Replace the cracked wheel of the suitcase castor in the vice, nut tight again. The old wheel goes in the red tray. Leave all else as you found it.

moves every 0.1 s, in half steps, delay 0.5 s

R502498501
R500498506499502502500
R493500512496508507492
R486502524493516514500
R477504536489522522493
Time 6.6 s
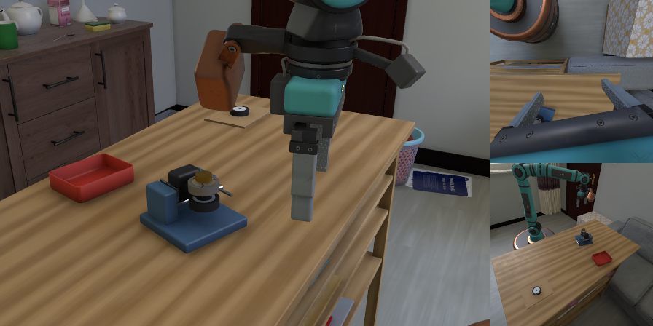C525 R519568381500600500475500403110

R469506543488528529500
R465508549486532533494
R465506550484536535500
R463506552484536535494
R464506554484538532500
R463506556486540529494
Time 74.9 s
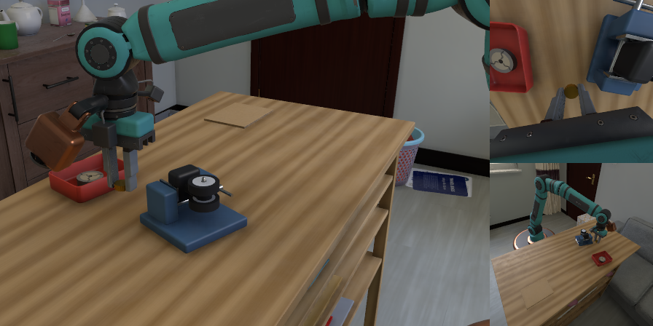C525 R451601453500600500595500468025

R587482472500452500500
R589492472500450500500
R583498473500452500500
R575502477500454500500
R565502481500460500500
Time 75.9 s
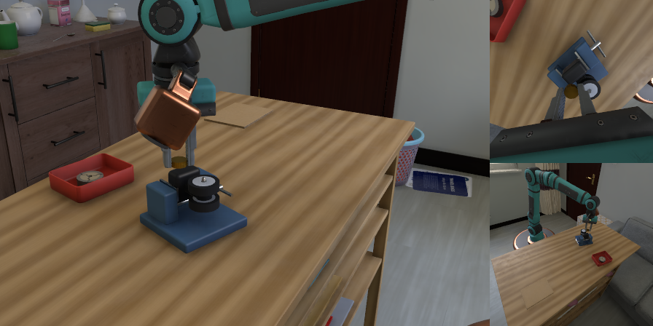C525 R478590445499600500594500533025

R504498500
hold
hold
R502502501
R502508501
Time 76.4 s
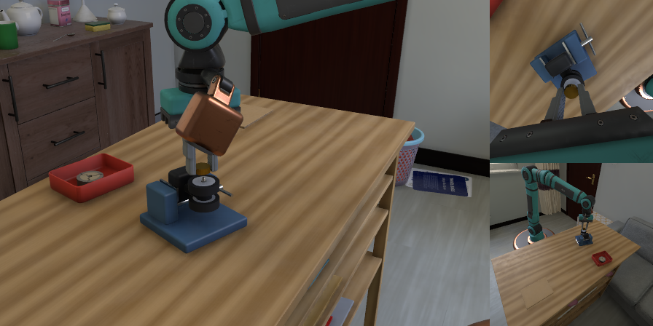C525 R485591442500600500590500543025

R502512501
R502512501502508501500
R502508501500546500500
R502504501500590500500
R502500501500626500500
R502500501500644500500
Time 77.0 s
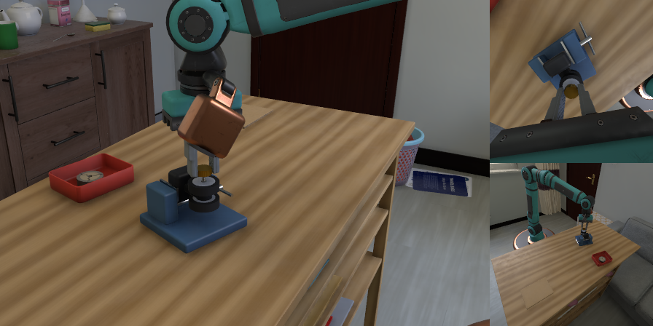C525 R485592442500600500590500543025

R502500500500652500500
R502500500500654500500
R502500499500656500500
R502500499500656500500
R501500501500656500500
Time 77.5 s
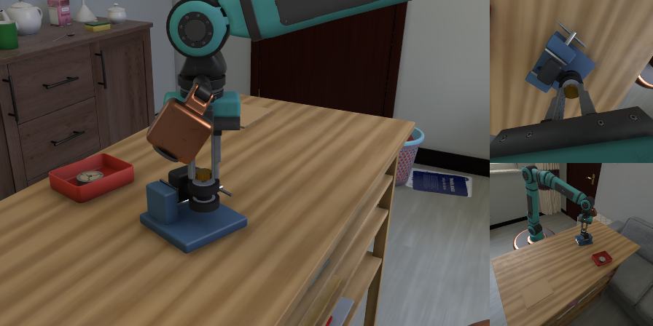C525 R485593442500600500599500488025

R502500501500654500500
R502500501500654500500
R502500500500654500500
R502500500500656500500
R500500500500656500500
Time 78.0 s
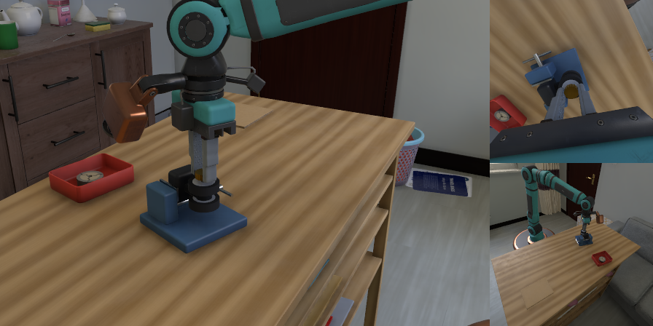C525 R485593442500600500539500408025

R500500500500656500500
R500500500500654500500
R501500501500654500500
R502500501500654500500
R502500501500656500500
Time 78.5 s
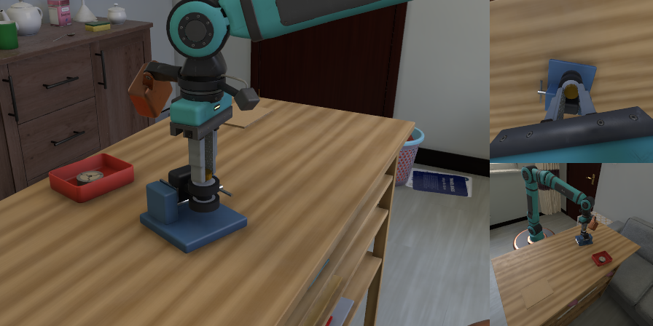C525 R485593442500600500441500420025

R502500500500656500500
R500500500500656500500
R501500502500654500500
R501500502500654500500
R501500501500648500500
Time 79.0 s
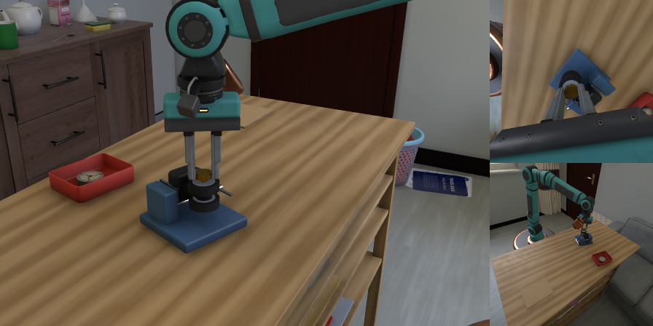C525 R485593442500600500401500511025

R502500501500610500500
hold
hold
hold
hold
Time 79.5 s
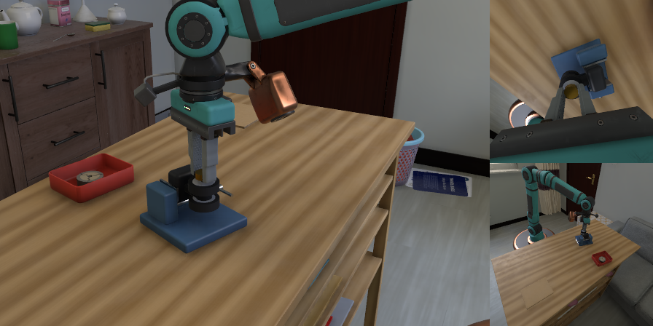C525 R485593442500600500459500591025

hold
R502500500500500500510
R502500500500500500507
hold
hold
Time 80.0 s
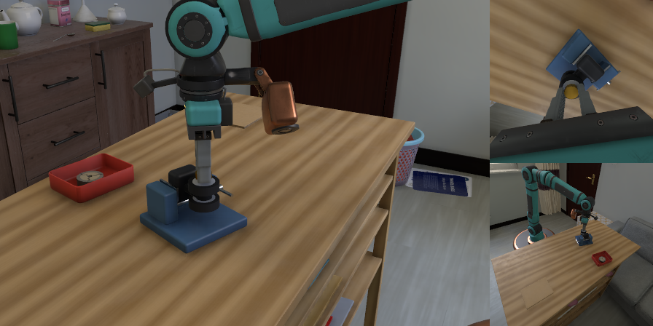C525 R485593442500600500485500599025

R502498500502492502500
R502498500500454502500
R502498500500408502500
R502498500500372500500
R502498501500354500500
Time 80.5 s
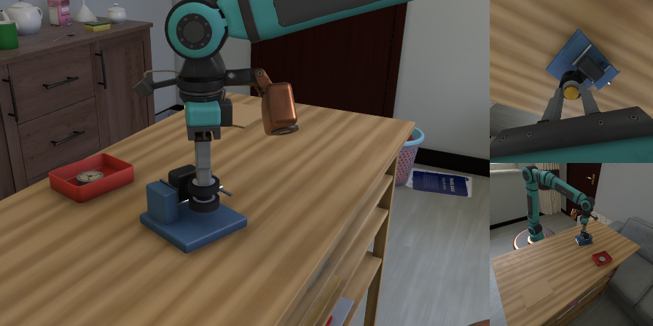C525 R485594442501600500486500599032

R502496501502350501500
R503496500502348501500
R503496500501346502500
R502498499500346500500
R502498500500346500500
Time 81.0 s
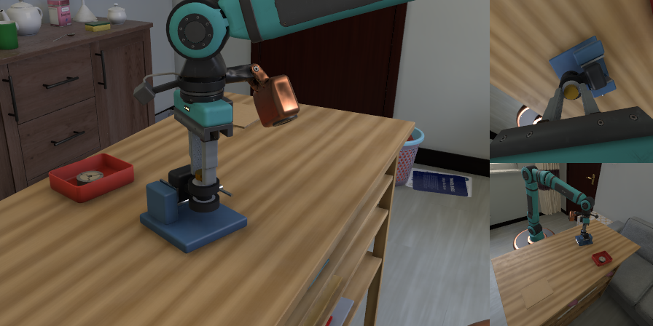C525 R485594442500600500434500575032

R502498500500346500500
R502496500500346502500
R502496501499346502500
R502496501499346502500
R503498500501346501500
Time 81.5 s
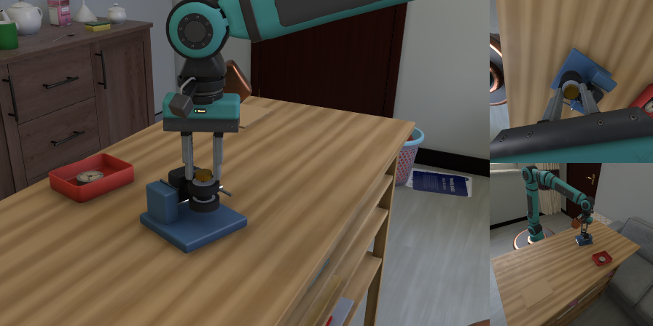C525 R485594442500600500402500482032

R503498501501346502500
R502498499501346502500
R502498500500346500500
R502498500500346500500
R502496501500346500500
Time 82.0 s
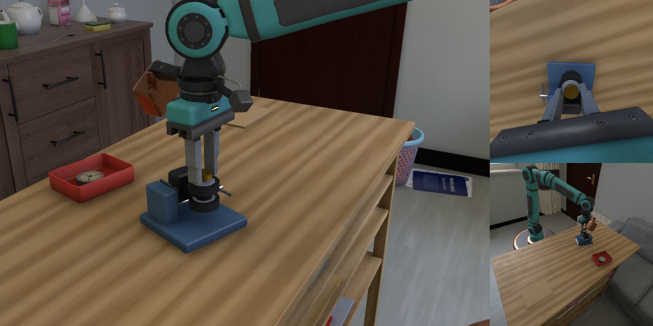C525 R485594442500600500466500406032

R502496501500346500500
R502496501498346499500
R503498500499346498500
R503498501499346498500
R502498501500344500500
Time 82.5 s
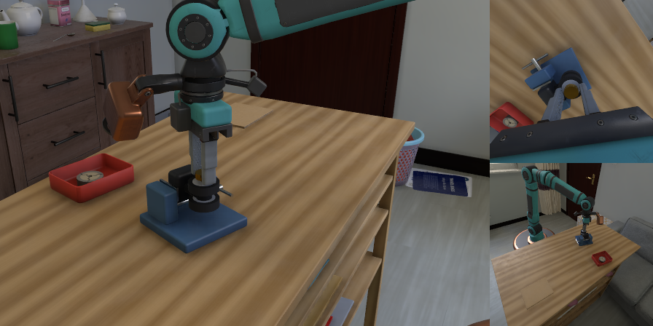C525 R485594442500600501564501423032

R502496500500344500500
R502496500500352500500
R502498501500392500500
hold
R503498500
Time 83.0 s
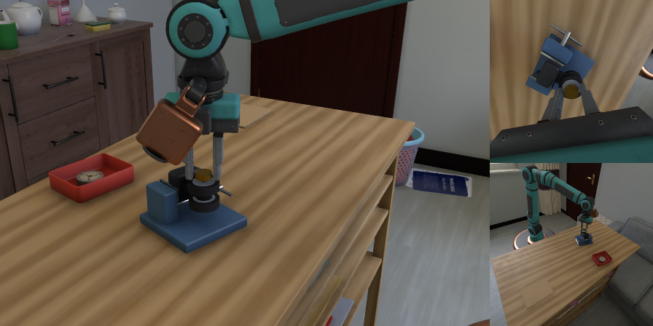C525 R485593442500600500599500517032

R503498500500492500468
hold
hold
hold
R503498500500508500500
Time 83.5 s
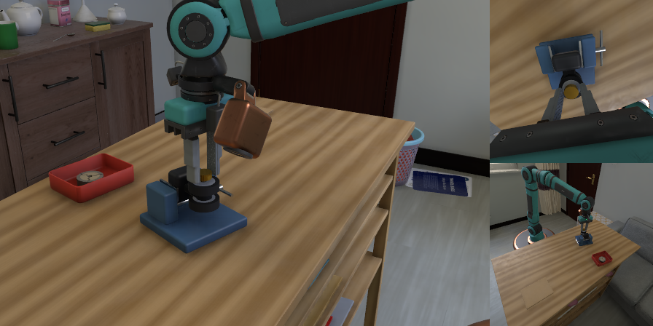C525 R485593442500600500566500575032

R503498500500546500500
R503498500500592500500
R503498500500628500500
R502498501500646500500
R502498501500650500500
R502498501500652500500
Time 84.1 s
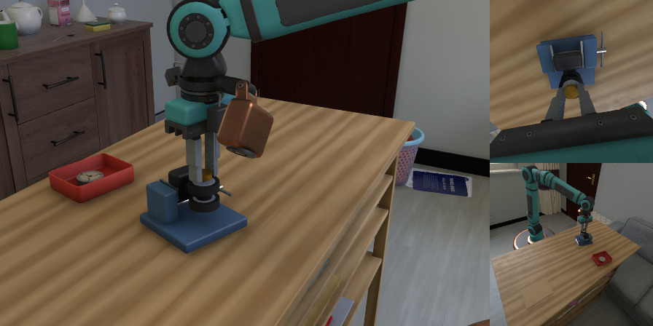C525 R485593442500600500567500575024

R502498500500654500500
R502498500500654500500
R502498499500654500500
R503498501500654500500
R503498500500654500500
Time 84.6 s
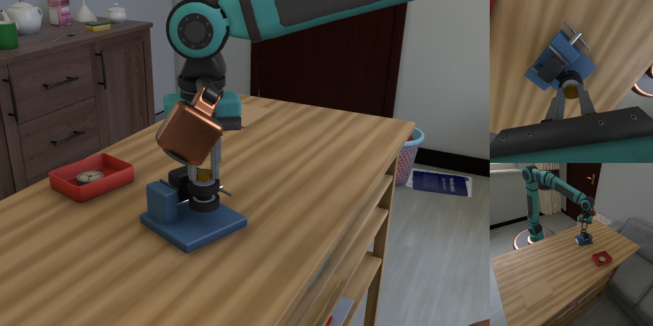C525 R485594442500600500600500498024

R502498501500654500500
R502498501500654500500
R502498500500654500500
R502498500500656500500
R502498500500656500500
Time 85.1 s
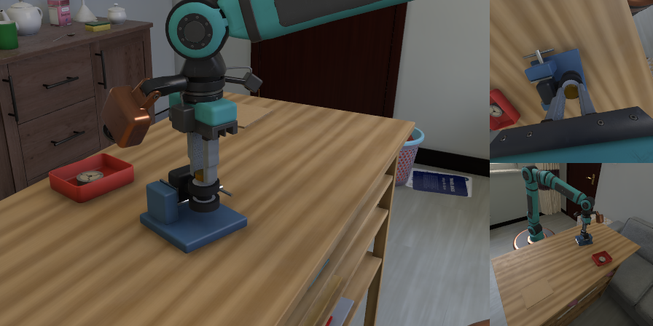C525 R485594442500600500549500413024

R503498501500654500500
R503498500500654500500
R501498501500654500500
R502498501500654500500
R502498501500654500500
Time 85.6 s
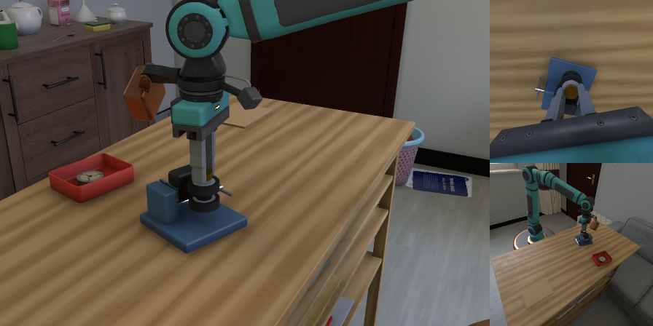C525 R485594442500600500449500414024

R502498500500654500500
R502498500500654500500
R502498499500654500500
R503498501500654500500
R503498500500648500500
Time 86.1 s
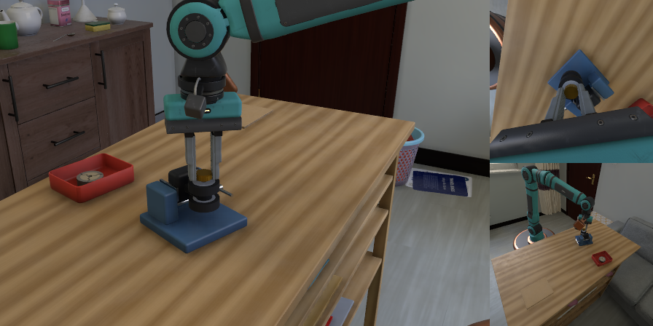C525 R485594442500600500400500501024

R502498501500608500500
R502498501500564500500
hold
hold
hold
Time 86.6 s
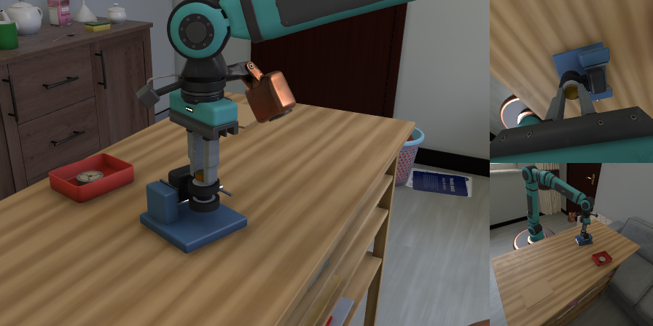C525 R485594442500600500450500587024

hold
R502498500500500500510
R502498500500500500508
hold
hold
